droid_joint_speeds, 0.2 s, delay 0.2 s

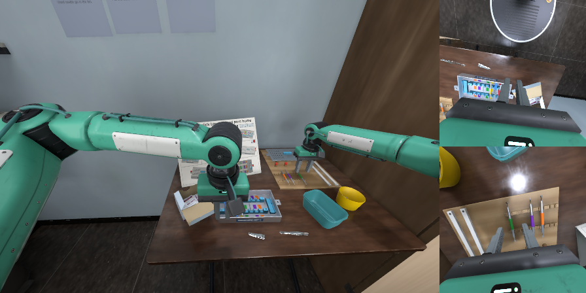R joints 105 49 -116 72 -76 80 21, 694 -433 835, 0 1 -100, 1 100 1, 42. L joints 109 17 -88 118 109 -88 101, 388 -22 952, 0 0 -100, 1 100 0, 14. Torso joints 481. Base. Camera 146 -6 1297, 86 -3 -50, -4 -100 0

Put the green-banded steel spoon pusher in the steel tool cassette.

[0.00, 0.00, 0.00, -0.01, 0.00, 0.00, -0.01, 0.62, 0.00, 0.00, 0.00, 0.00, 0.00, 0.00, 0.00, 0.87, 0.000, 0.000, 0.000, 0.00]
